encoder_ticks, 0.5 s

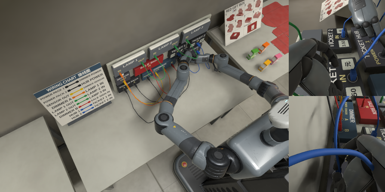R joints 27 41 -35 57 -33 29 19, 726 -274 41, 84 0 -54, 15 96 24, 0, tips 16 33 108, 24 52 107, 6 44 68, -13 40 60. L joints 68 28 -80 75 -3 -17 27, 716 -126 189, 83 -8 -55, -5 98 -22, 15, tips 18 -25 108, 26 -68 109, 6 -44 75, -13 -40 67. Torso joints 641. Base. Camera 155 520 1279, 36 -23 -90, -54 -84 0
2351,2520,1652,2695,1678,2378,2267,0,16,33,108,24,52,107,6,44,68,-13,40,60,2824,2371,1136,2902,2009,1853,2354,15,18,-25,108,26,-68,109,6,-44,75,-13,-40,67,641,0,0,2048

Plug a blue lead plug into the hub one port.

2372,2508,1644,2666,1681,2389,2263,0,18,37,106,24,53,108,6,44,68,-13,41,60,2824,2370,1136,2895,2010,1858,2354,15,18,-25,108,26,-68,109,6,-44,75,-13,-40,67,641,0,0,2049
